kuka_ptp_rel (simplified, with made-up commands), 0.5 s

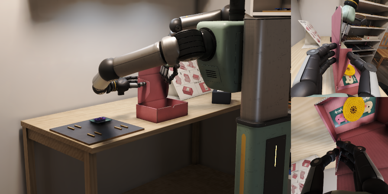R joints 111 17 -112 86 -72 6 76, 637 -89 188, 25 -3 -97, 12 99 0, 0, tips 0 -9 144, 23 1 145, 0 7 147, -23 2 145. L joints 68 39 -89 62 -6 70 152, 647 88 189, -6 -100 -1, -100 6 -1, 31, tips 0 29 145, 23 -15 147, 0 -20 147, -23 -15 147. Torso joints 696. Base. Camera -1130 1235 563, 81 -54 -21, -55 -83 -1

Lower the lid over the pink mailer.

R: SET_ring({ring_x 0.0, ring_y 1.8, ring_z 0.4})
L: PTP_REL {A1 0.14, A2 -0.63, A3 -0.02, A4 -1.23, A5 -0.12, A6 0.60, A7 -0.02}
L: GRIP(9.8)
L: SET_thumb({thumb_x 0.0, thumb_y -6.4, thumb_z -2.0})
L: SET_index({index_x 0.0, index_y -0.5, index_z -0.9})
L: SET_middle({middle_x 0.0, middle_y 4.1, middle_z -1.1})
L: SET_ring({ring_x 0.0, ring_y 0.6, ring_z -0.4})
